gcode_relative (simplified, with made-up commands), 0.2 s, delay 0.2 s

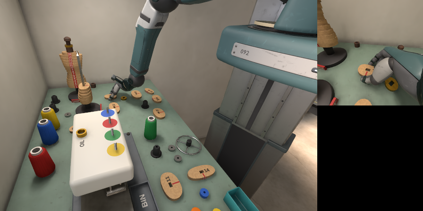R 161 -643 15, 52 -35 -78, -56 -83 0, 25, tips 15 18 124, 15 73 125, 6 44 74. Base. Camera 514 99 478, -59 -60 -54, -74 67 7

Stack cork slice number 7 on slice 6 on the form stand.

G91 G1 X0.4 Y-0.2 Z0.7 A4.0 B7.0 C6.6 S9.7
M100 (middle) 0.0 0.1 -2.3
